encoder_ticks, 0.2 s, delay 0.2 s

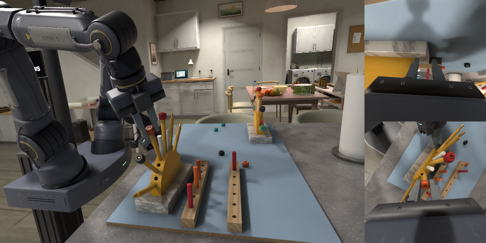R joints 10 13 0 83 4 82 39, 448 -278 217, 5 40 -91, 76 58 30, 21. L joints -60 44 -17 117 -109 25 133, 449 -87 55, 70 -20 -68, 26 97 -2, 30. Torso joints 528. Base. Camera 648 -762 361, -23 94 -25, 97 22 -7
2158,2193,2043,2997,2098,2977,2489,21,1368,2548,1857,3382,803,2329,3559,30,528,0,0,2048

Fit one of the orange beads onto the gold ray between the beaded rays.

2158,2196,2042,2989,2100,2988,2492,0,1368,2565,1851,3376,827,2316,3534,30,527,0,0,2048
